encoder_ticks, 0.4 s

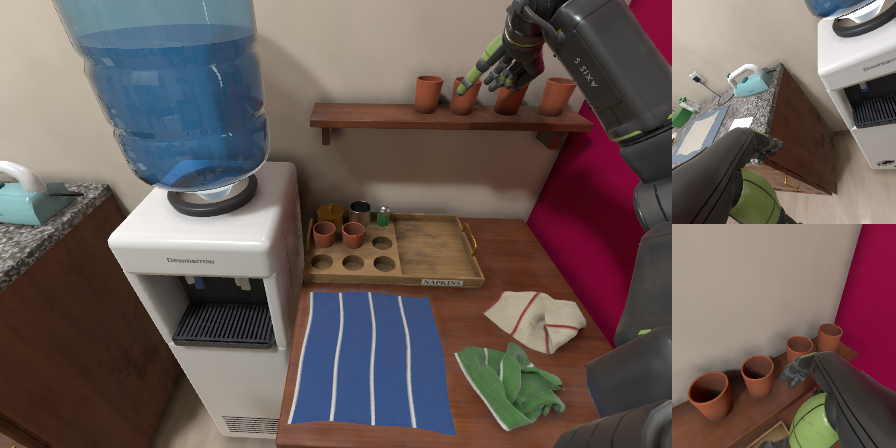R joints 101 71 -61 86 -131 99 -87, 514 -557 395, 56 7 -82, 12 -99 -1, 72, tips 15 4 124, 23 90 125, 7 90 125, -10 40 66, -22 39 60. L joints 64 62 -30 125 69 -104 47, 427 283 255, 0 0 -100, -100 0 0, 96, tips 15 12 123, 21 -106 124, 4 -106 125, -13 -107 122, -28 -104 102. Torso joints 371. Base. Head -28 38. Camera 98 -41 552, 69 -37 -62, -47 -88 0
3198,2852,1357,3025,555,3176,1056,72,15,4,124,23,90,125,7,90,125,-10,40,66,-22,39,60,2773,2749,1703,3473,2831,867,2577,96,15,12,123,21,-106,124,4,-106,125,-13,-107,122,-28,-104,102,371,0,0,2048,1730,2481

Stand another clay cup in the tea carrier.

3251,2754,1336,2821,477,3157,977,72,15,4,124,23,91,125,7,89,125,-10,40,66,-21,39,60,2774,2749,1703,3473,2832,866,2577,96,15,12,123,21,-106,124,4,-106,125,-13,-107,122,-28,-104,102,371,0,0,2048,1730,2482
